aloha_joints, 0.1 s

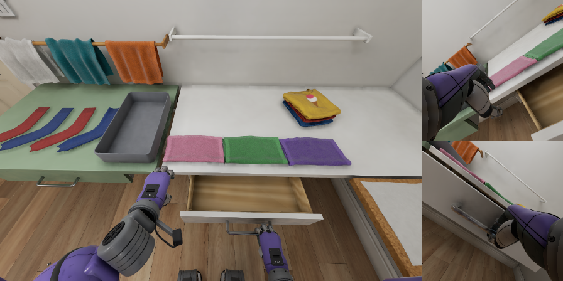R joints 14 48 -84 103 -74 -75 122, 223 -174 705, 50 0 -87, 87 0 50, 0, tips 16 45 122, 21 54 126, 4 49 123, -13 52 121. L joints 0 37 -36 143 -31 -67 56, 329 133 878, 34 0 -94, -94 -1 -34, 47, tips 16 -15 125, 21 -78 125, 4 -77 125, -13 -78 122. Torso joints 473. Base. Head 0 52. Camera 141 0 1356, 62 0 -78, 0 -100 0
[-0.008, 0.647, -0.622, 2.490, -0.539, -1.167, 0.983, 0.49, 0.016, -0.015, 0.125, 0.021, -0.078, 0.125, 0.004, -0.077, 0.125, -0.013, -0.078, 0.122, 0.249, 0.840, -1.467, 1.798, -1.297, -1.308, 2.133, 0.00, 0.016, 0.045, 0.122, 0.021, 0.054, 0.126, 0.004, 0.049, 0.123, -0.013, 0.052, 0.121, 0.473, 0.000, 0.000, 0.000, 0.000, 0.902]

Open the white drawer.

[-0.010, 0.647, -0.622, 2.490, -0.541, -1.166, 0.983, 0.49, 0.015, -0.015, 0.125, 0.021, -0.078, 0.125, 0.004, -0.077, 0.125, -0.013, -0.078, 0.122, 0.223, 0.841, -1.474, 1.803, -1.319, -1.333, 2.136, 0.00, 0.021, 0.076, 0.104, 0.019, 0.030, 0.114, 0.005, 0.044, 0.119, -0.012, 0.047, 0.119, 0.473, 0.000, 0.000, 0.000, 0.000, 0.903]
